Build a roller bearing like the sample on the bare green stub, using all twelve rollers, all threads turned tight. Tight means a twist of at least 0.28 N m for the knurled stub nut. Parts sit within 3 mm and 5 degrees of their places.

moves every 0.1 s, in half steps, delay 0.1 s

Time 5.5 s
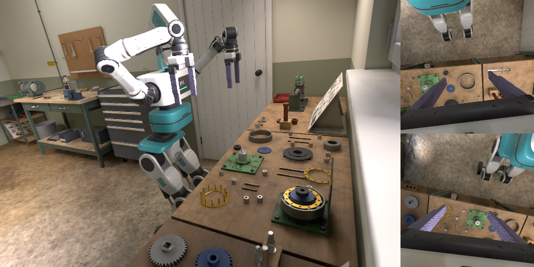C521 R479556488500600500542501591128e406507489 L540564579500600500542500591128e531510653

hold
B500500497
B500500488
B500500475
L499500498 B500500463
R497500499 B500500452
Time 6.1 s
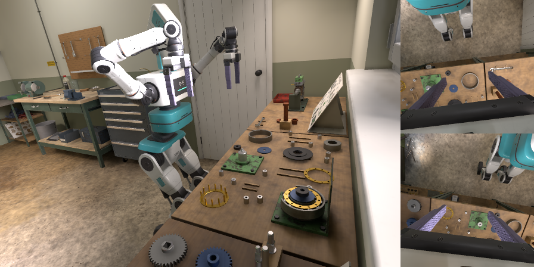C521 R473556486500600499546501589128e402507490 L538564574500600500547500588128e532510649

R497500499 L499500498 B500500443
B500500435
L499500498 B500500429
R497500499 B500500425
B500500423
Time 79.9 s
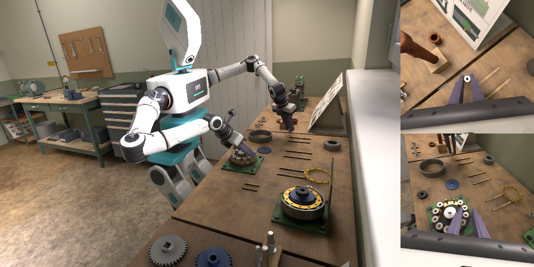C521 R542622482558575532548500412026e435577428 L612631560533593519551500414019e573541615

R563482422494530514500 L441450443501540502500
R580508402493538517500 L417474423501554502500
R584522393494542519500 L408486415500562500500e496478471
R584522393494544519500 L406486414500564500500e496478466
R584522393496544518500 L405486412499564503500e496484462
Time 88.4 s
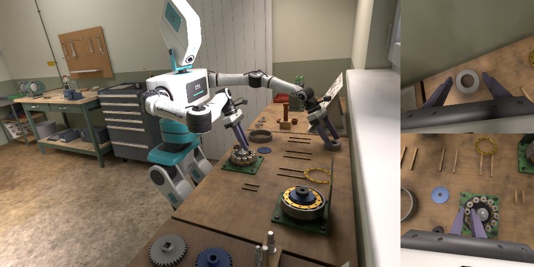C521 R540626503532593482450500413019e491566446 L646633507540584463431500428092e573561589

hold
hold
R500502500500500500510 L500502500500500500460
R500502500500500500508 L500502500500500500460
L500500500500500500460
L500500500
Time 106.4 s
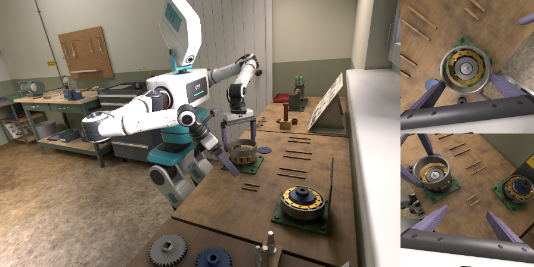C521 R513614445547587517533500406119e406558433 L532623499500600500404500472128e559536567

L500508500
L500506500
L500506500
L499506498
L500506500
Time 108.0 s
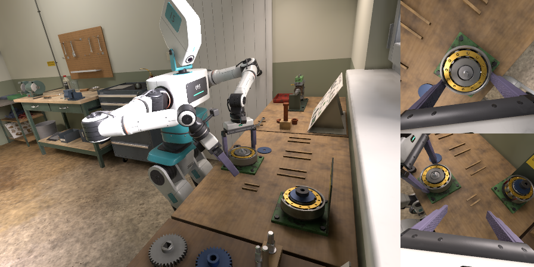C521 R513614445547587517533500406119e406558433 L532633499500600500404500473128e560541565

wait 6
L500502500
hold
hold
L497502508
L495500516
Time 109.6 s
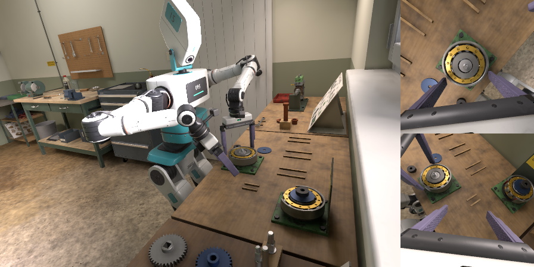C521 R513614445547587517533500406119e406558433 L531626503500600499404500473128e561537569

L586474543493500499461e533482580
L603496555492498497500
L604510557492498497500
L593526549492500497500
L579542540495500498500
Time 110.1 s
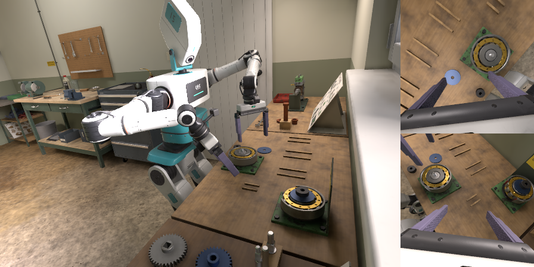C521 R513614446547587517533500406119e406558433 L553619514502600493404500472120e569533590

L554540526496500497500
L531532516
L513516507
hold
hold
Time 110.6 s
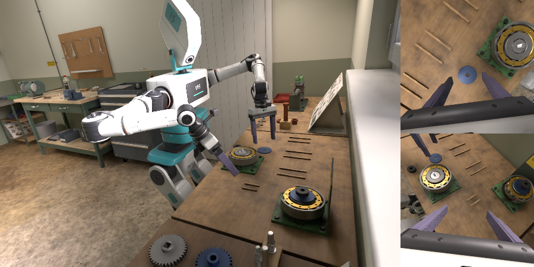C521 R513614445547587516533500406119e406558433 L566627521503599490404500472089e573539599

L500500500
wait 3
L498520501
L498540501
L498554501
L500554500
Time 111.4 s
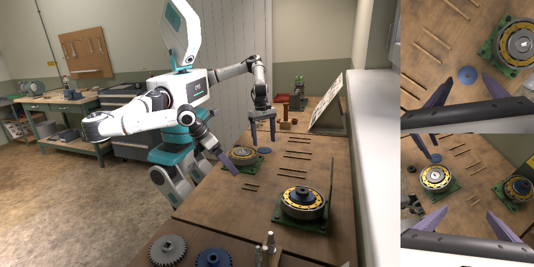C521 R513614445547587516533500406119e406558433 L566632521503599490404500472089e573541599

L501542502
L500524500
L500510500
hold
hold
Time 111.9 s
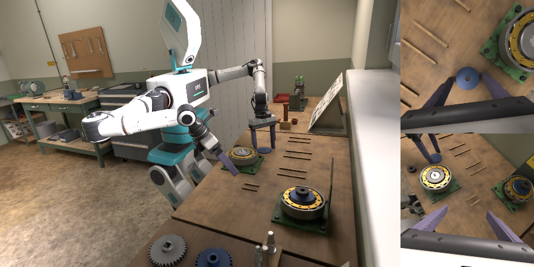C521 R513614445547587516533500406119e406558433 L566640521503599490404500472089e574546597

L500504500500500500460
L500504500500500500460
L500504500500500500460
hold
L500504500500500500460
L501506502501500502490
L501504502500500500490
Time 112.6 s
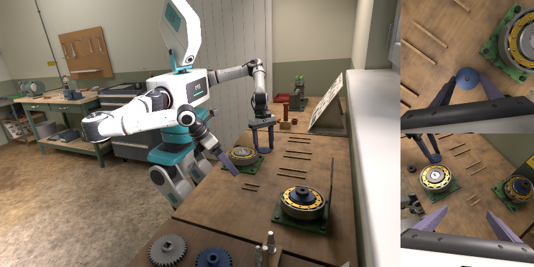C521 R513614445547587516533500406119e406558433 L566640521503599490404500472071e574546597

L501504502500500500490
hold
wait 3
L501486502
L501466502e497476506
L498446496
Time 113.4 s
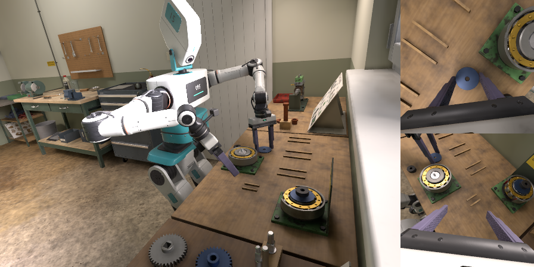C521 R513614445547587517533500406119e406558433 L566639521503599490404500472071e574546597

L491436491
L466432470
L441434447
L419444427
L410458418
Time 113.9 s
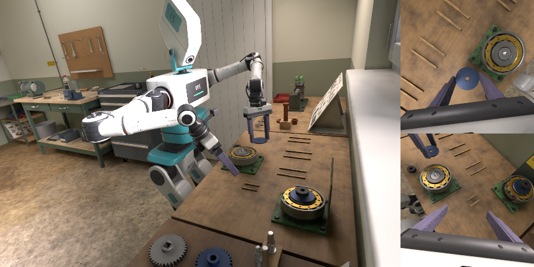C521 R513614445547587516533500406119e406558433 L557622513503599490404500472071e571537593

L407478417e459484404
L414490421e456490410
L435496439
L457498461
L479498482
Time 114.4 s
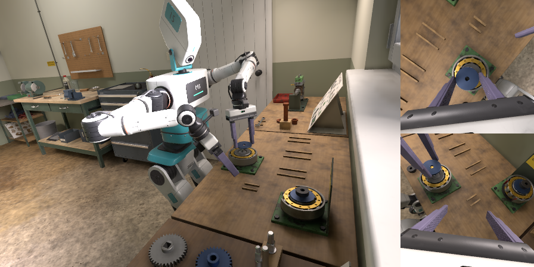C521 R513614445547587516533500406119e406558433 L535617494503600491404500472071e560533569

hold
hold
hold
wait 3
L500506500
L500514500
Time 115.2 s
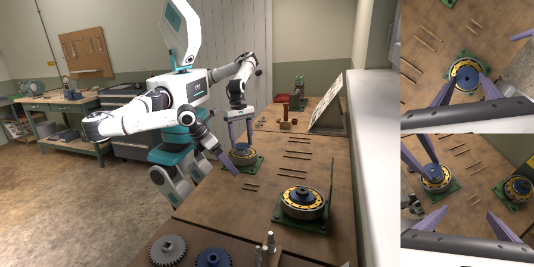C521 R513614445547587517533500406119e406558433 L534617492503599490404500472071e559533567

L500514500
L500512500
L500510500
L500510500
L500510500
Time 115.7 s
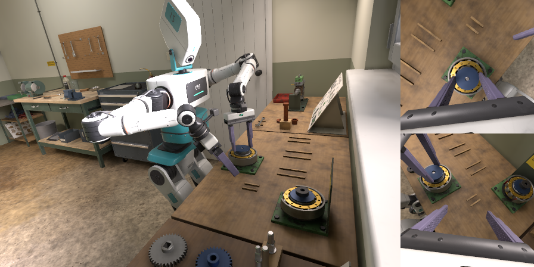C521 R513614445547587516533500406119e406558433 L534621492503599490404500472071e559535567

L500510500
L500510500
L500510500
L500506500
hold
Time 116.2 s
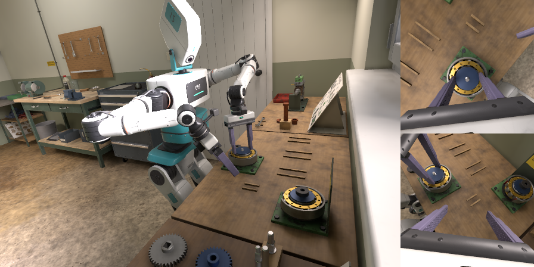C521 R513614445547587516533500406119e406558433 L534624492503599490404500472071e559537566

hold
L500502500500502500511
hold
hold
hold
hold
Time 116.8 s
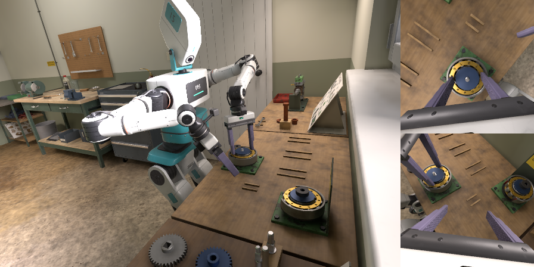C521 R513614445547587516533500406119e406558433 L534624492503599490404500473082e559537566

hold
L499480503500498500500
L499464507500492500500
L501466524503470501500
L501480545504446503476
L500490556504434503500
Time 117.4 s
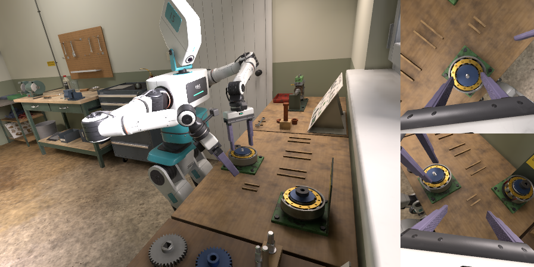C521 R513614445547587517533500406119e406558433 L534619495504600491407500463082e559533568

L497498560504430503500
L498502562504428503500
L498502562505428504500e500470531
L498504562505428504500
L497508560505426504500
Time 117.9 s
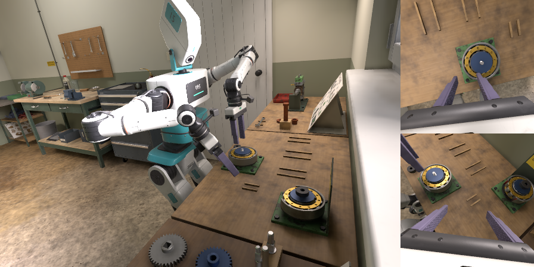C521 R513614445547587517533500406119e406558433 L534618511505600496449499414058e561525577

L499516559503426505500
L500524561500428504500
L499530559500432504500
L499532555500436504500
L499528541502450504500
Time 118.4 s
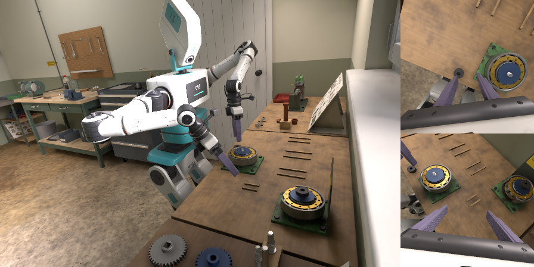C521 R513614445547587517533500406119e406558433 L533623527502600499514499401058e562521587

L499522528501466502500
L498512514501484502500
hold
L500500500500500500500
hold
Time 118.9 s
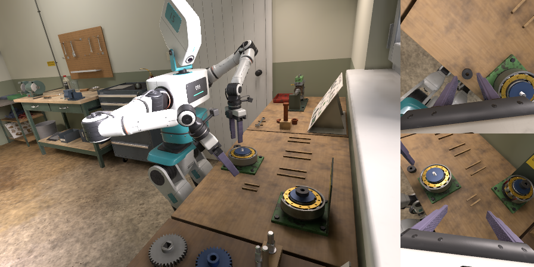C521 R513614445547587516533500406119e406558433 L533628534500600500540500408058e563521590

hold
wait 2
L500514500
L500530500
L501540502
L501544502
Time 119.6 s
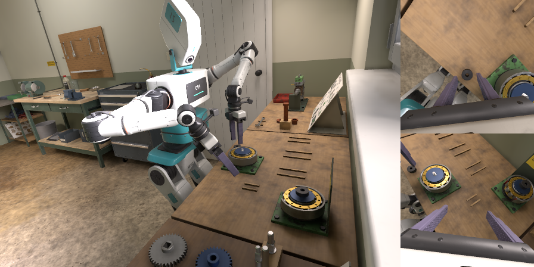C521 R513614445547587516533500406119e406558433 L533631534500600500540500408058e564522589

L498540501
L498530501
L500516500
hold
hold
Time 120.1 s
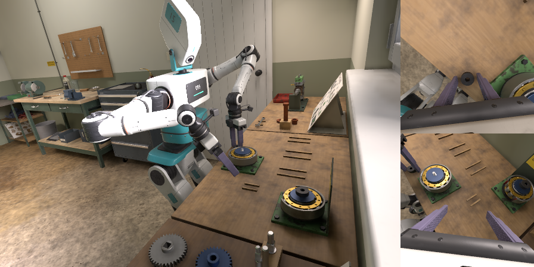C521 R513614445547587516533500406119e406558433 L533640534500600500540500408058e565527585

L500500500500500500460
L500500500500500500460
L500500500500500500460
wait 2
L498500501500500500461
hold
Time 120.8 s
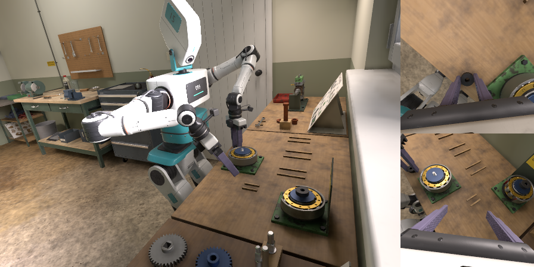C521 R513614445547587517533500406119e406558433 L533640534500600500540500408039e565527585

hold
hold
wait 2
L502482499
L501462497
L502440486500496500500
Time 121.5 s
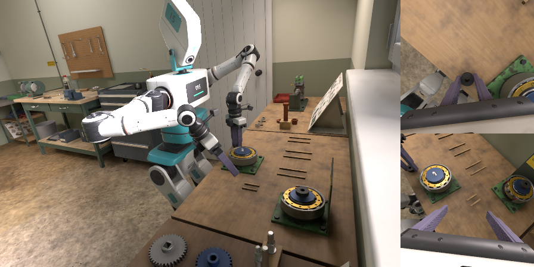C521 R513614445547587517533500406119e406558433 L533637534500600500540500408039e565526586

L500426470500492500500
L502428438500484500500
L502442409500476500500
L500458392502472499500
L501470389500470500500
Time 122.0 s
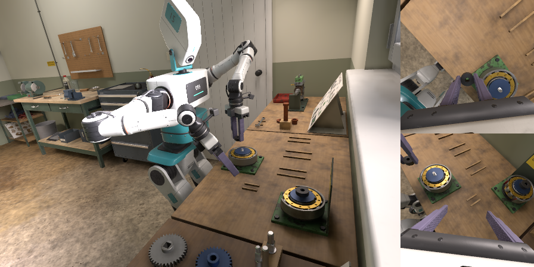C521 R513614445547587516533500406119e406558433 L534620519500600500553500415039e561520583

L501482394497472499500
L502492404497474499500
L503498428497480499500
L503498453497488499500
L502500478
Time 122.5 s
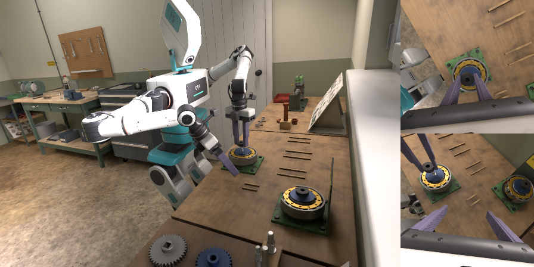C521 R513614445547587516533500406119e406558433 L533617494500600500571501429039e552525564

hold
hold
L500498500
hold
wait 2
L501506502
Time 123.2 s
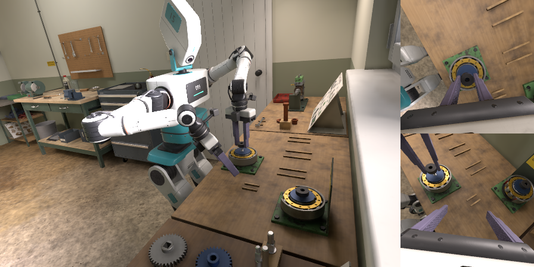C521 R513614445547587517533500406119e406558433 L533617493500600500572500430039e551526562

L501512502500498500500
L500514500
L500512500
L500510500
L500508500
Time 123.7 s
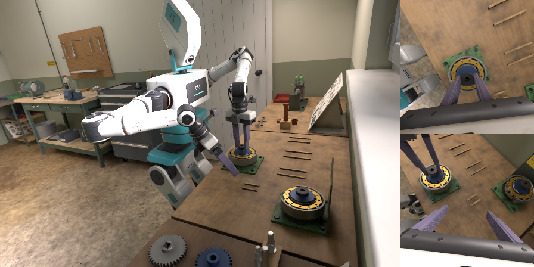C521 R513614445547587516533500406119e406558433 L534620493500600500572500431039e551527562

hold
L500502500
hold
hold
L500500500500526500500
L500500500500554500500
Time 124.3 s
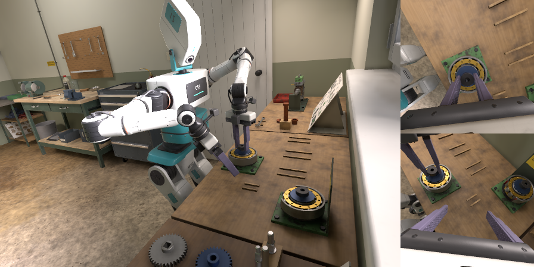C521 R513614445547587516533500406119e406558433 L534621493500600500571500429039e551527561

L500500500500580500500
L500500500500598500500
L500500500500608500500
L500500500500610500500
L500500500500608500500e507514501
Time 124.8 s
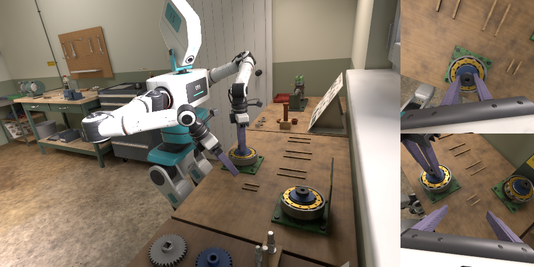C521 R513614445547587516533500406119e406558433 L533621493500600500494500400039e554532562

L500500500500608500500
L500500500500610500500
R500500500 L500498500500610500500
L500498500500610500500
L499498498500608500500
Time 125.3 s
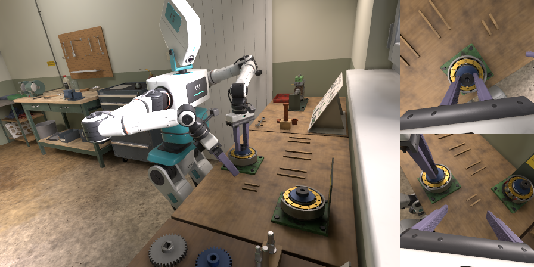C521 R513614445547587517533500406119e406558433 L534621493500600500411500454039e557537563

L499498498500608500500
L499498498500610500500
L499498498500610500500
L499498498498610501500
L499498498500608500500
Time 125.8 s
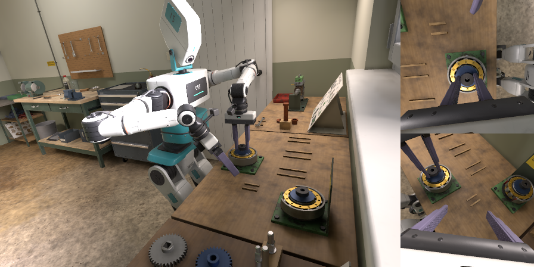C521 R513614445547587516533500406119e406558433 L534621493500600500414500552039e558542563

L499498498500608500500
L497498499501610502500e501504502
L497496499501610502500
L497496499501610502500
L497496499501610502500
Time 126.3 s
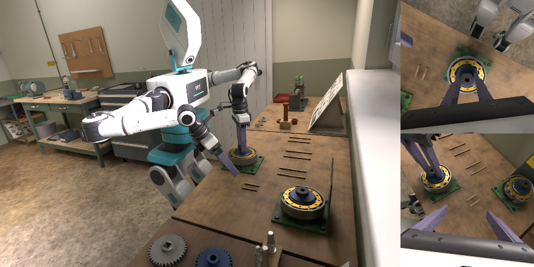C521 R513614445547587517533500406119e406558433 L534621493501600500500500600039e559545563

L498496501501610502500
L498496501501608502500
L498496501501608502500
L498496501501606502500
L498496501500590500500
